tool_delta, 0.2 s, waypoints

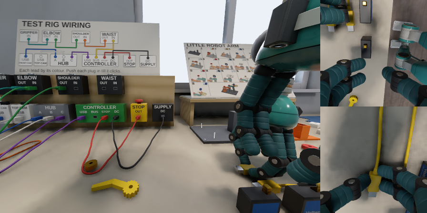R 190 156 200, -10 99 -4, 19 -2 -98, 8, tips 0 -12 142, 12 13 144, -12 14 145. L 126 67 104, -11 99 2, 2 2 -100, 22, tips 0 20 146, 12 -19 146, -12 -18 147. Base. Head 0 9. Camera 172, 0 16 99, 100 0 0

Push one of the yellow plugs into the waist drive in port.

R500499495500500500492t500513495i500489496m500488496 L500500500500500500499t500500501i500500500m500500500 B500500500
